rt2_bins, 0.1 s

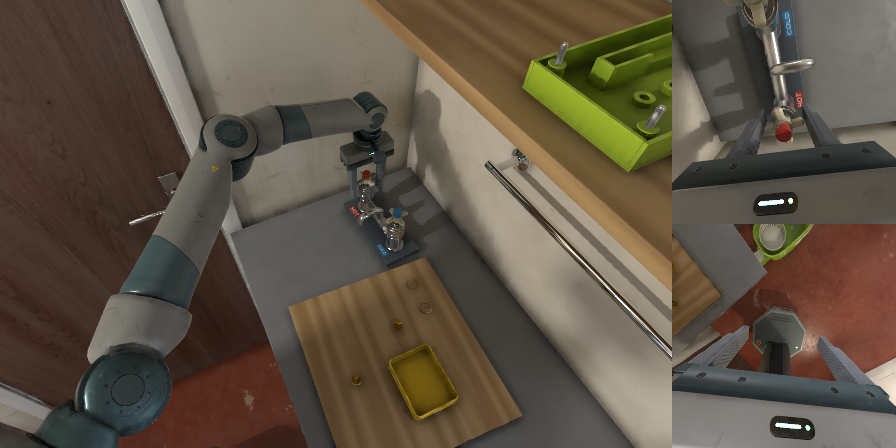R 362 2 328, 0 0 -100, 0 -100 0, 128. L 187 939 96, 0 0 -100, -69 -72 0, 66. Camera 431 201 956, -26 55 -79, 93 36 -5

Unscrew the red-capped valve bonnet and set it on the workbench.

0 128 128 128 128 128 128 0 127 128 128 128 128 105 123
